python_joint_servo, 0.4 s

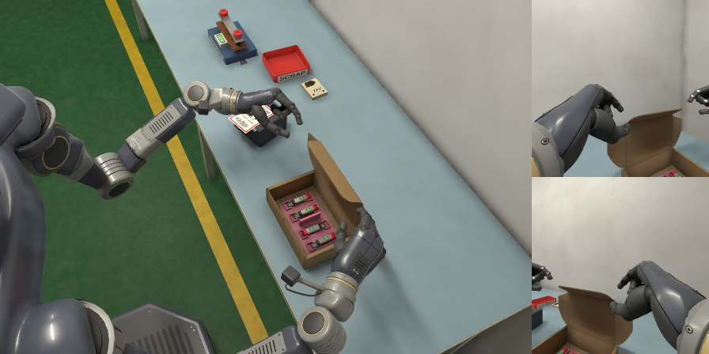R joints 32 24 -26 93 80 -46 -23, 595 -117 241, 43 78 -45, 73 -1 69, 17, tips 15 24 124, 15 68 126, 6 43 71, -10 40 62, -22 40 55. L joints 41 28 -31 90 88 -49 -26, 597 155 241, 42 -79 -45, -73 0 -68, 15, tips 15 -26 124, 16 -68 125, 6 -44 68, -10 -40 61, -21 -39 55. Torso joints 585. Base. Camera 255 -449 1032, 24 52 -82, 91 -42 -1
right.servo_j([0.560, 0.423, -0.446, 1.626, 1.397, -0.801, -0.404])
right.gripper.move(0.017)
right.move_thumb(0.015, 0.024, 0.124)
right.move_index(0.015, 0.068, 0.126)
right.move_middle(0.006, 0.043, 0.071)
right.move_ring(-0.010, 0.040, 0.062)
right.move_little(-0.022, 0.040, 0.055)
left.servo_j([0.721, 0.483, -0.545, 1.571, 1.530, -0.852, -0.458])
left.gripper.move(0.015)
left.move_thumb(0.015, -0.026, 0.124)
left.move_index(0.016, -0.068, 0.125)
left.move_middle(0.006, -0.044, 0.068)
left.move_ring(-0.010, -0.040, 0.061)
left.move_little(-0.021, -0.039, 0.055)
torso.move(0.585)
base.move(0.000, 0.000, 0.000)

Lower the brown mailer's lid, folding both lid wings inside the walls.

right.servo_j([0.587, 0.545, -0.458, 1.619, 1.107, -0.941, 0.057])
right.move_index(0.015, 0.070, 0.125)
right.move_middle(0.006, 0.043, 0.074)
right.move_ring(-0.010, 0.040, 0.065)
right.move_little(-0.022, 0.040, 0.058)
left.servo_j([0.775, 0.622, -0.612, 1.553, 1.287, -0.931, -0.017])
left.gripper.move(0.016)
left.move_thumb(0.015, -0.025, 0.124)
left.move_index(0.016, -0.069, 0.125)
left.move_middle(0.006, -0.044, 0.073)
left.move_ring(-0.010, -0.041, 0.064)
left.move_little(-0.021, -0.039, 0.058)
